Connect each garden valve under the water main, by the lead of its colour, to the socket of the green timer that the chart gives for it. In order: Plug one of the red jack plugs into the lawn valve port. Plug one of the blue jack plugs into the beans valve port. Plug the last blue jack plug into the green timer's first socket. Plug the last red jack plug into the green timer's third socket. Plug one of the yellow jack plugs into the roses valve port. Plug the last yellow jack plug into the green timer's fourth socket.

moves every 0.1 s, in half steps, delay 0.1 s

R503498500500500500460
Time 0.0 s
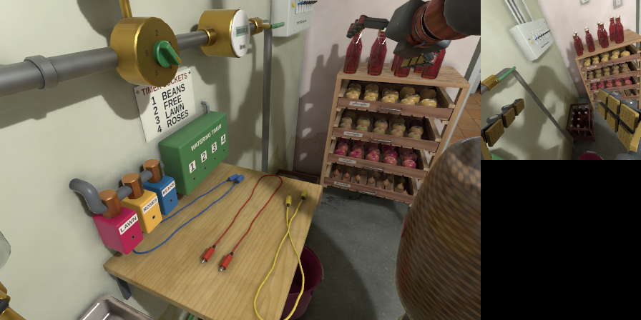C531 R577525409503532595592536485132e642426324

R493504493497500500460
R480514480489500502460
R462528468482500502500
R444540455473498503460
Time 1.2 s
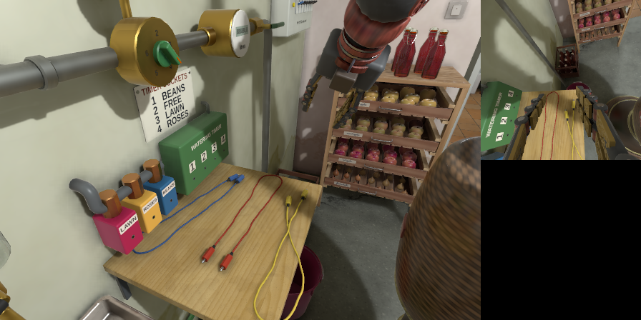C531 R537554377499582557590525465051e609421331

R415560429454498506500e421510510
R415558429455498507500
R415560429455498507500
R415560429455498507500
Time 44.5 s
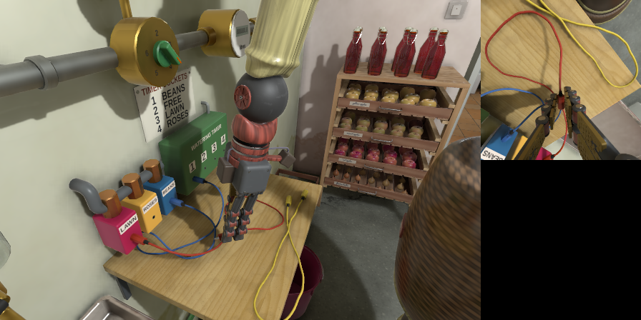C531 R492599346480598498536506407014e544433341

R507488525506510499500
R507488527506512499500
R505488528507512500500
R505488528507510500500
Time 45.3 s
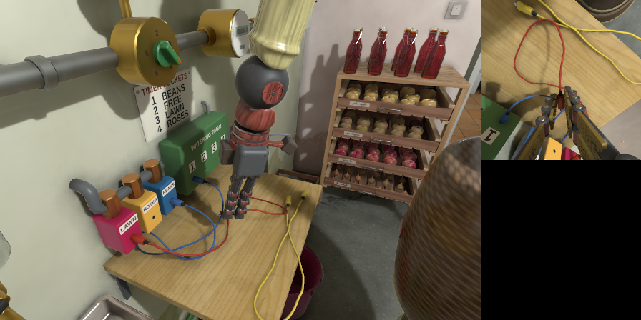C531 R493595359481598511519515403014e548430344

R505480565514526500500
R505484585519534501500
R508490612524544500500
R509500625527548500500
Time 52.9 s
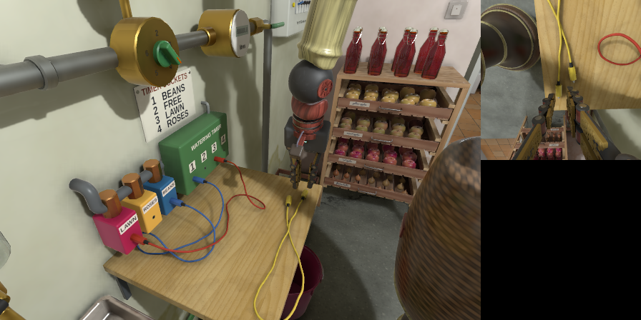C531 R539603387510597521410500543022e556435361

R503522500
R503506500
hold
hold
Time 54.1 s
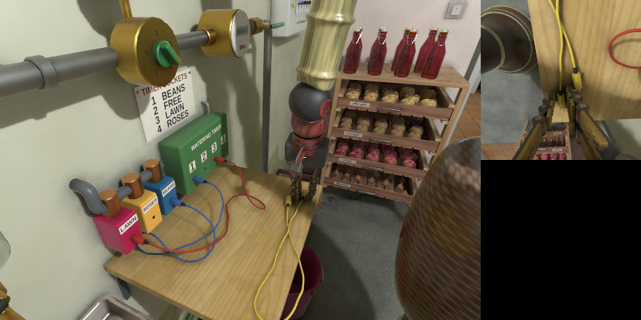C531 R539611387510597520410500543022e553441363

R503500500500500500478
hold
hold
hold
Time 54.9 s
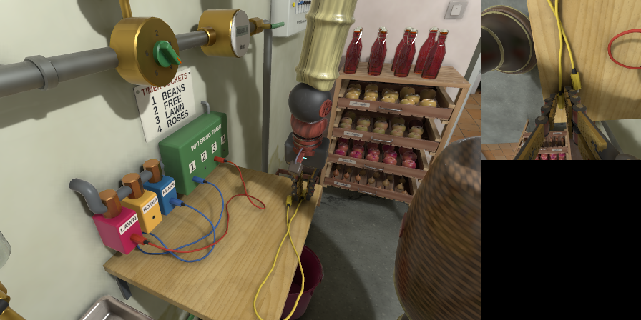C531 R539611387510597520410500543014e553442363

hold
R504500501
hold
hold
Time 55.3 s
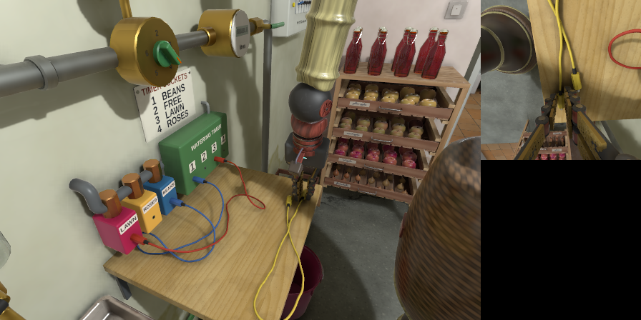C531 R539611387510597520410500543014e553442363

R503478500
R500458497499496502500
R481450489498486506500
R464456479496476509500
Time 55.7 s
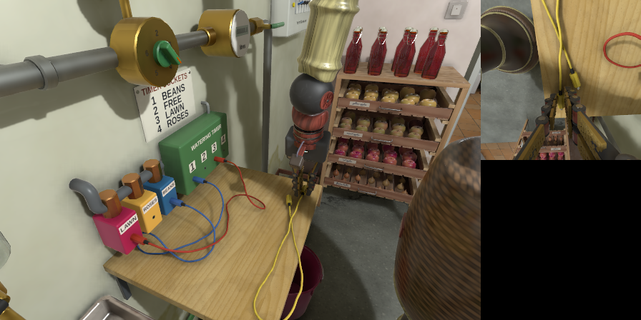C531 R537605386507598520408499539014e556436361

R442462468495464514500
R430466460493456517500
R423466457493452520500
R419466455492448521500
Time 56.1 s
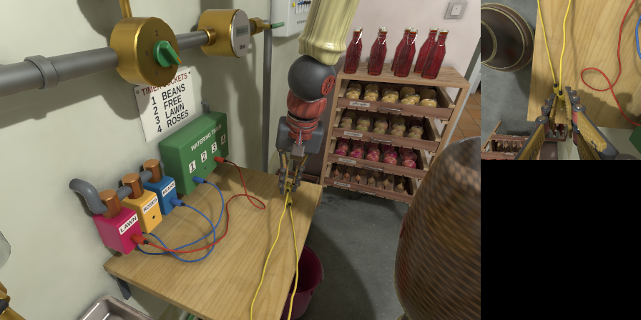C531 R522597378491598516401489510014e560430355

R421470453491448523500
R421474453491448523500
R418480453492448521500
R419486452490448520500
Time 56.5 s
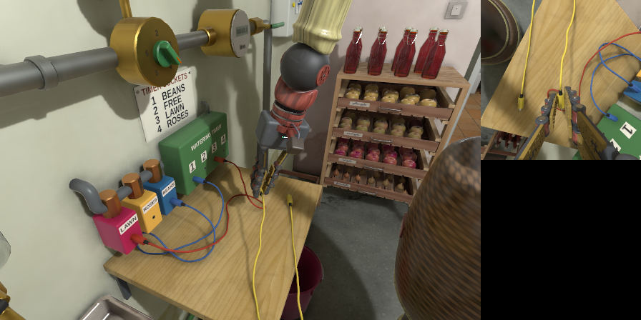C531 R502592366470596501409472469014e558427353

R421494453490448520500
R421498453491446523500
R421500453491446523500
R422504454491448523500
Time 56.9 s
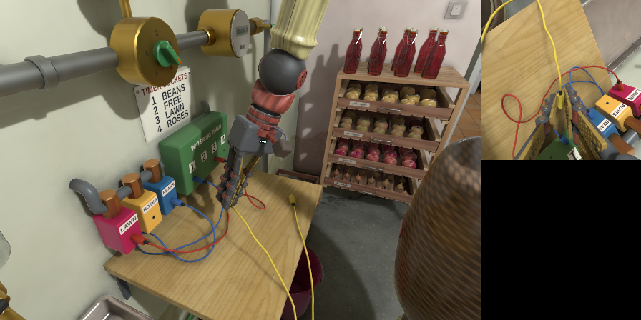C531 R487592357461591484429459442014e551432355

R424506455492450521500
R426508459492452521500
R429506472493462517500
R438506487495474511500
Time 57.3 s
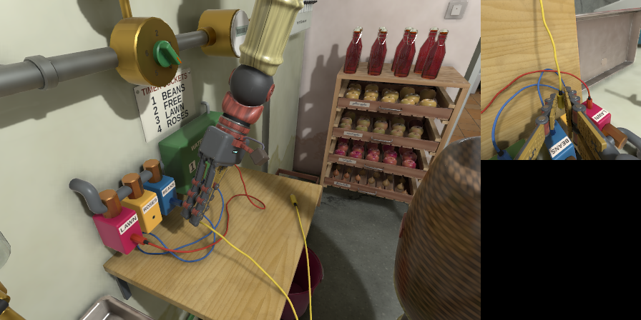C531 R470594348458584465458448426014e542441358

R450504501497486508500
R466502510
R483498510
hold
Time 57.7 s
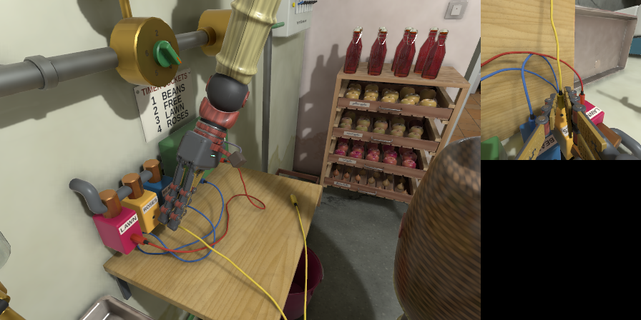C531 R462595349458582461464445424014e538446360

hold
hold
R495498504
R490496507500498500500
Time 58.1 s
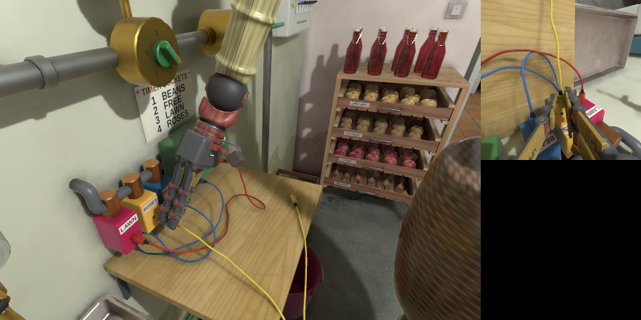C531 R461595349457582461464446424014e538446360

R491496506
R497498505
R499498502
R498494503
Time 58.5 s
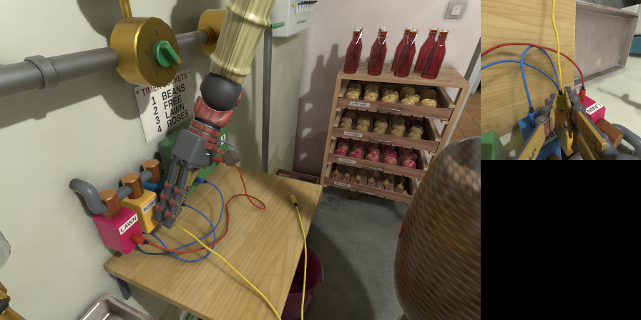C531 R459595351458582461465446424014e537447360

R495494504
R494492505
R495494504500502503500
hold
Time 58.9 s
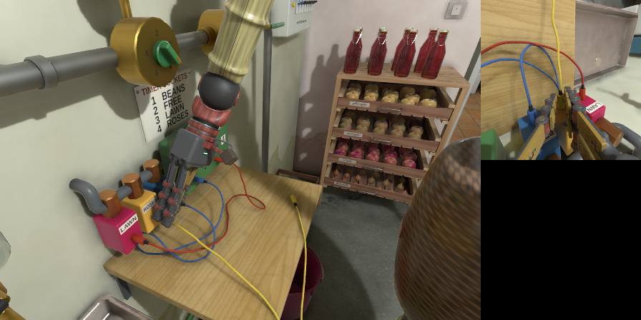C531 R459595351458582461465446424014e537447360

hold
R493492507
R489492509
R486492510502502504500
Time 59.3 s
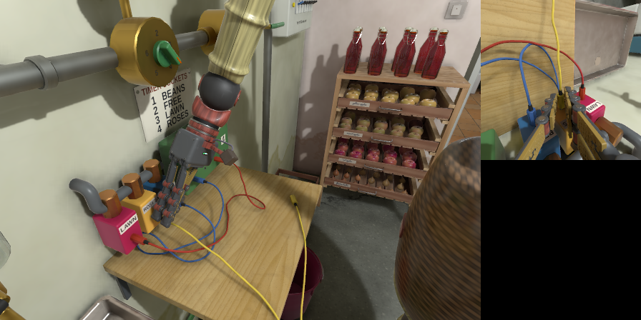C531 R458595351459582460465445424014e537448361

R482490512
R478488514504504505500
R475488514503504507500
R471486516
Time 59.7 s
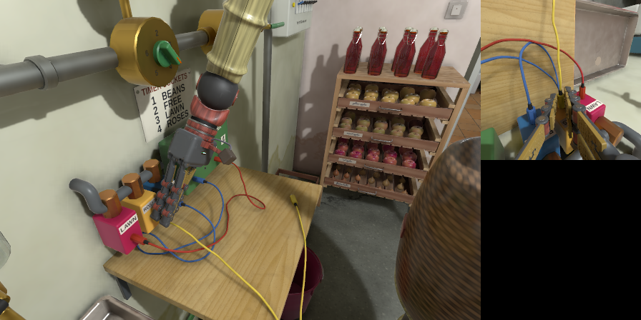C531 R457595351458582461465446424014e536448361

R471484516503506507500
R474484516504506508500
hold
hold
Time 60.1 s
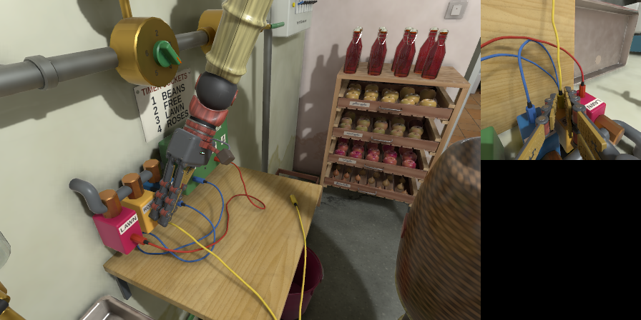C531 R457595351458582461465446424014e536449361

R489490509501502506500
R499496502500500503500
R504496501
R508496499502500501500
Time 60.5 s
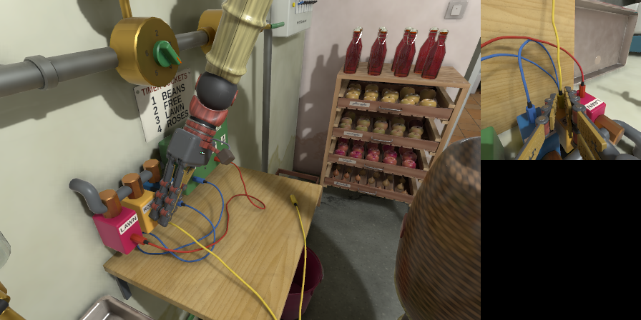C531 R457595351458582461465445424014e537448361

hold
hold
R504496501500500500511
R500496503
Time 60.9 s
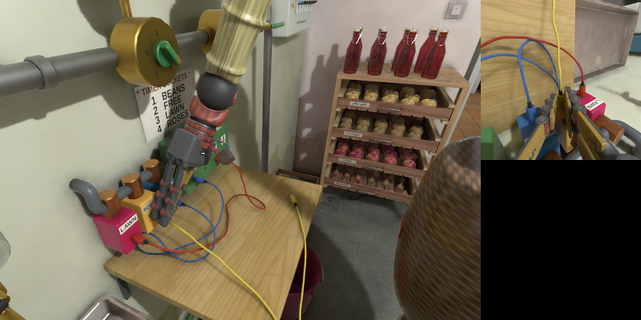C531 R457595351458582461465445424014e537448361

hold
hold
hold
hold
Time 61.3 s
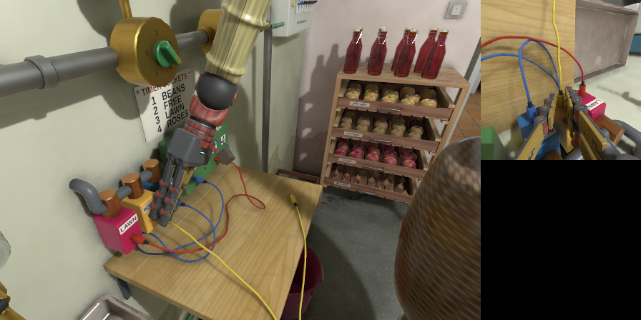C531 R457595352458582461465446424024e537448361

hold
hold
R516484502
R535472503500500503503
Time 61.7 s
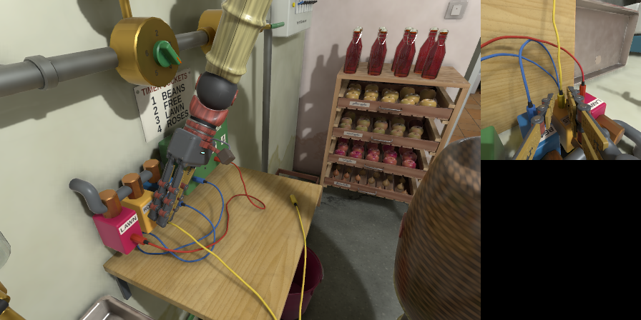C531 R459594352458582461465446424025e538447361

R554468497502500504500
R565472492505504506500
R569476500513512509500
R570478513519520511500
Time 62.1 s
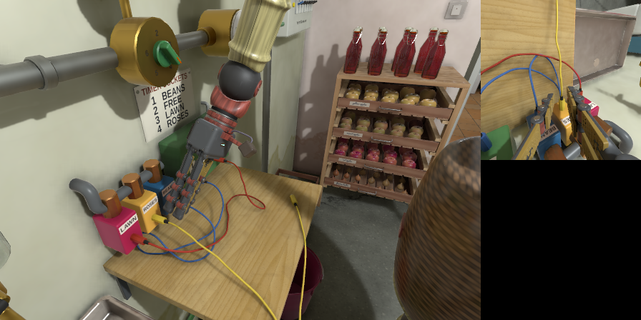C531 R472588352451581469464449422025e546438358

R565480519520524514500
R554482524520524517500
R547484527520524520500
R549484528520528520500
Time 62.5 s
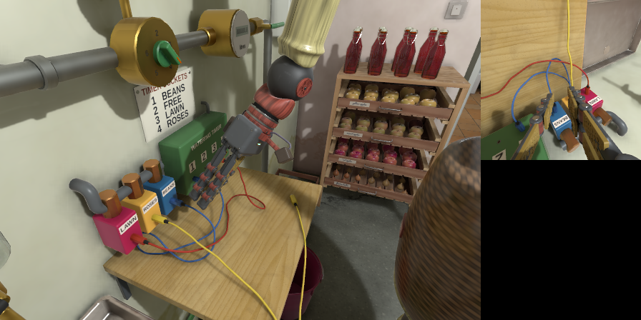C531 R482585356438578488457454422028e557432353

R555484530521532522500
R563482535520536524500
R579482544513544519500
R588484548506548509500
